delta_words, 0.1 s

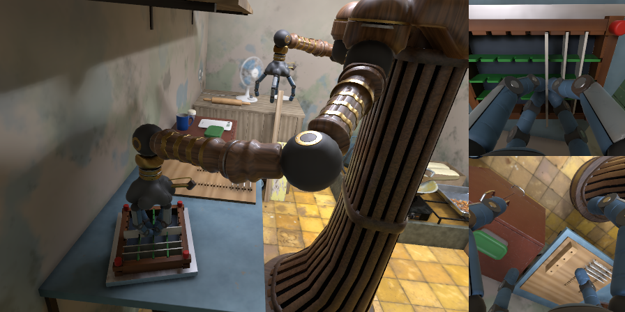R 240 368 1547, 0 100 0, -22 0 -97, 157, tips 0 -89 179, 89 0 179, 0 88 179, -88 0 179. L -190 585 693, 0 100 0, 85 0 -53, 6, tips 0 13 179, 13 0 179, 1 -12 179, -13 1 178. Base. Camera 665, 4 43 90, 100 -8 0

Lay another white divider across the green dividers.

R right 0 open 1t500500500i500500500m500500500r500500500 L down 5 tipaway 0 close 6t501492496i488503494m498512494r510497494 B500500500
